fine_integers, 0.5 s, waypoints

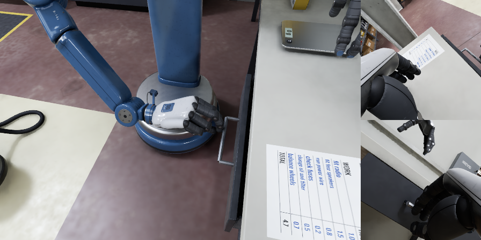R 573 323 36, 0 83 -56, 0 56 83, 11, tips 21 49 177, 34 82 178, 9 81 177, -14 57 94, -31 55 84. L 432 576 323, 0 0 -100, -100 0 0, 136, tips 21 15 175, 30 -148 177, 6 -149 178, -18 -150 173, -40 -147 146. Camera 1013 347 639, -58 -18 -79, -25 97 -4
57313,32286,3616,69,-27717,-14756,1111,2093,4923,17695,3361,8203,17757,882,8123,17701,-1376,5674,9369,-3059,5502,8439,43185,57558,32305,22192,-22203,-15,13630,2130,1543,17530,2994,-14845,17698,571,-14898,17792,-1782,-14992,17261,-3991,-14701,14587

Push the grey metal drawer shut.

57277,36014,3632,20,-27810,-14694,1477,2088,4933,17694,3357,8516,17871,878,8537,17879,-1382,5668,9376,-3031,5499,8435,43131,57635,32289,22210,-22201,-3,13630,2129,1543,17530,2995,-14844,17698,571,-14897,17792,-1783,-14992,17261,-3992,-14701,14587
